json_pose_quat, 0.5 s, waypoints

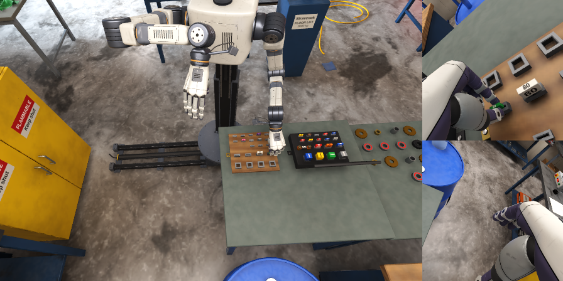R 521 18 1380, 0 0 -100, 100 0 0, 96, tips 15 -12 123, 21 106 124, 4 106 125, -13 107 122, -28 104 102. L 415 330 919, 5 2 -100, -95 -30 -5, 0, tips 15 -38 125, 16 -56 126, 7 -43 74, -10 -40 66, -21 -39 59. Base. Camera 1023 181 2019, -48 -14 -86, -21 98 -4
{"right": {"position": [0.521, 0.018, 1.380], "rotation": [0.000, -0.707, -0.707, 0.000], "gripper": 0.096, "thumb": [0.015, -0.012, 0.123], "index": [0.021, 0.106, 0.124], "middle": [0.004, 0.106, 0.125], "ring": [-0.013, 0.107, 0.122], "little": [-0.028, 0.104, 0.102]}, "left": {"position": [0.415, 0.330, 0.919], "rotation": [0.020, -0.807, 0.589, -0.014], "gripper": 0.000, "thumb": [0.015, -0.038, 0.125], "index": [0.016, -0.056, 0.126], "middle": [0.007, -0.043, 0.074], "ring": [-0.010, -0.040, 0.066], "little": [-0.021, -0.039, 0.059]}, "base": [0.000, 0.000, 0.000]}

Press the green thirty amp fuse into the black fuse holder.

{"right": {"position": [0.521, 0.019, 1.380]}, "left": {"position": [0.415, 0.331, 0.940], "thumb": [0.016, -0.054, 0.120], "index": [0.018, -0.043, 0.121], "middle": [0.007, -0.043, 0.071], "ring": [-0.010, -0.040, 0.063], "little": [-0.020, -0.039, 0.056]}}
